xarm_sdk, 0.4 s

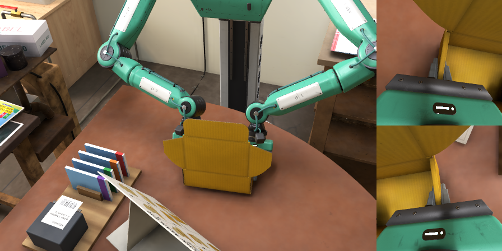R 610 -33 32, 54 4 -84, 8 -100 0, 9. L 595 177 33, 54 4 -84, 7 -100 -1, 9. Base. Camera 1429 283 1011, -70 -26 -67, -29 96 -7
right.set_servo_cartesian([609.8, -32.8, 32.4, -179.9, -32.9, 4.5])
right.set_gripper_position(70)
left.set_servo_cartesian([594.9, 177.0, 33.3, -179.6, -32.9, 3.8])
left.set_gripper_position(70)
base.move(0.0, 0.0, 0.0)

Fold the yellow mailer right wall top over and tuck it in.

right.set_servo_cartesian([610.5, -32.9, 23.2, -179.8, -32.8, 4.9])
right.set_gripper_position(0)
left.set_servo_cartesian([597.0, 177.5, 23.0, -179.3, -33.1, 3.6])
left.set_gripper_position(0)
base.move(0.1, -0.1, 0.0)
